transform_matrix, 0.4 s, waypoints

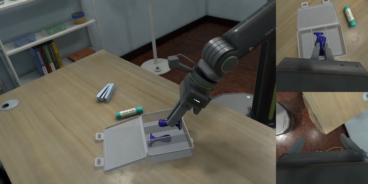R 597 4 303, 13 33 -94, 91 33 25, 110. L 372 617 61, 58 9 -81, -1 -99 -12, 13. Camera 355 1134 515, 15 -81 -56, -99 -9 -14
right matrix: -0.390 0.911 0.134 0.597 0.886 0.331 0.326 0.004 0.252 0.246 -0.936 0.303; gripper: 0.110
left matrix: 0.817 -0.011 0.577 0.372 -0.079 -0.993 0.093 0.617 0.571 -0.121 -0.812 0.061; gripper: 0.013

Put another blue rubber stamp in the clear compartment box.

right matrix: -0.390 0.911 0.134 0.597 0.886 0.331 0.325 0.004 0.252 0.246 -0.936 0.302
left matrix: 0.819 0.133 0.558 0.371 0.036 -0.983 0.181 0.619 0.572 -0.128 -0.810 0.054; gripper: 0.012
